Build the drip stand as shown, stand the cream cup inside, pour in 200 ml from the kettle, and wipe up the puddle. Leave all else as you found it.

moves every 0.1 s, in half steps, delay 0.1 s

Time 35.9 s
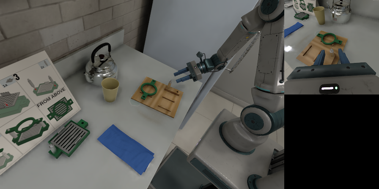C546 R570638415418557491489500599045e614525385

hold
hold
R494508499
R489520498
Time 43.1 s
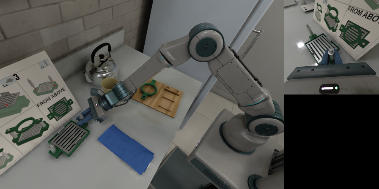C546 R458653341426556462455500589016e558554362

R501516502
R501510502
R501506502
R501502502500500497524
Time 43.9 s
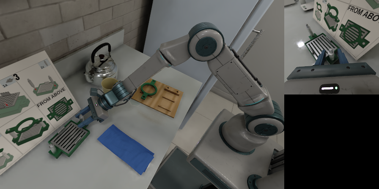C546 R458653341427557463455501589040e558554362

R508492504
R519482509
R536464516
R553450516500498500540
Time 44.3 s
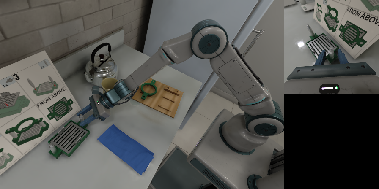C546 R460650342427557463455500589040e559551363

R566432510500498500540
R573424500500496500540
R580426502500494500534
R584438512500492500500
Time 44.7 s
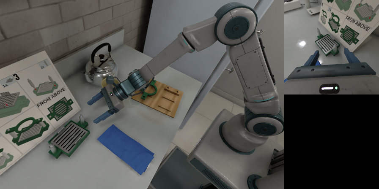C546 R475636344427557461453500588100e571538363

R585460538500488500500
R585480558499486498500
R584494571499486498500
R583500576499486498500
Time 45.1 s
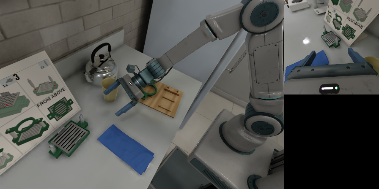C546 R493629352431557456446500584110e585527364

R581504577500486500500
R580506578500486500500
R578508580500486500500
R576510584500486500500
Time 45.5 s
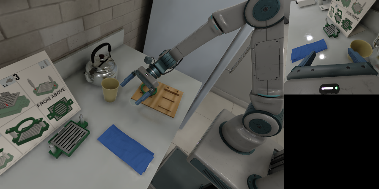C546 R510629368435557449438500579110e593526371

R571514584499486498500
R568518587499488498500
R564522587500488500500
R562526588500488500500e498532550
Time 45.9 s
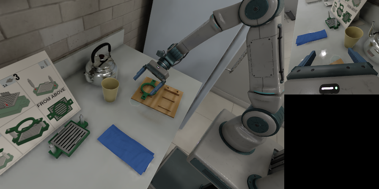C546 R525632386440557443431500573110e596529380

R559528591500488500500
R555530589500488500500
R550528582500488500500
R543524572502490499500
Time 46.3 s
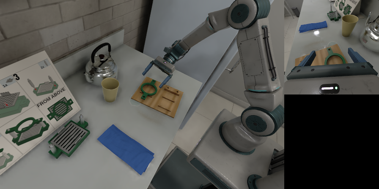C546 R537638405445556438425500566110e597536392

R531518551502494499500
R519510531500496500500
R506504513
hold
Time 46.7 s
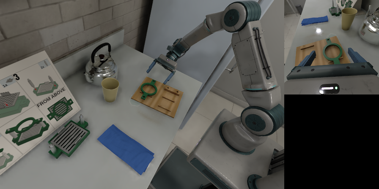C546 R543641415448557436422500563110e598543399

hold
R500500500
R500502500
R494508495
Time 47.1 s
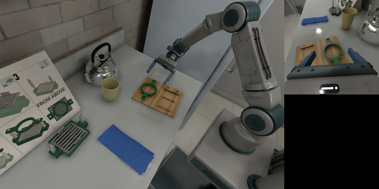C546 R543641415448557436422500563110e597543400

R487518485
R478534472
R470546465
R475548468
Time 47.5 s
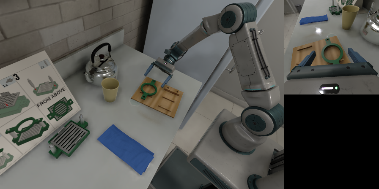C546 R540647411448557436422500563110e596545400

R482542478
R491534487
R494528492
R498516497
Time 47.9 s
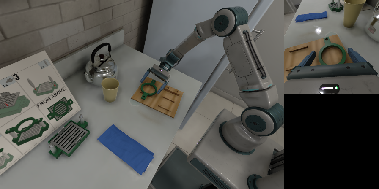C546 R536655407448556436422500563110e592549402

hold
hold
R501498502500500500460
R500500500500500500460
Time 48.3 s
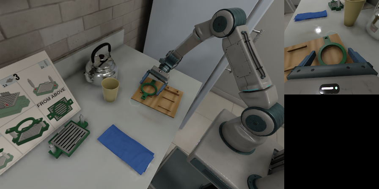C546 R536656407448557436422500563109e591551402

R500500500500500500460
R500500500500500500490
R500500500500500500490
R500500500500500500490
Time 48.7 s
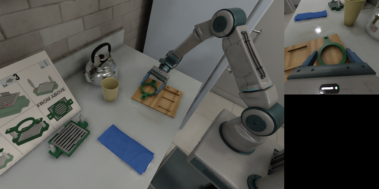C546 R536656407448557436422500563096e591551402

hold
hold
hold
hold
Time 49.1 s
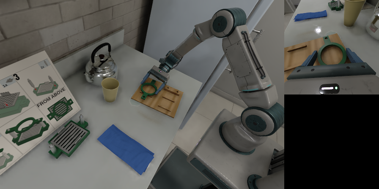C546 R536656407448557436422500563096e591551402

R500488500
R499472498
R493452493
R484440484
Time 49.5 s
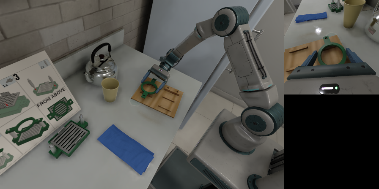C546 R536652406448557436422500563096e592549401

R468430469
R452426453
R439428440
R434432437498502501500
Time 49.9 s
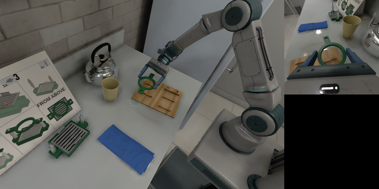C546 R528638399448557436422500563096e593539393

R430442432
R427454427500502500500
R422470423500502500500
R419482423
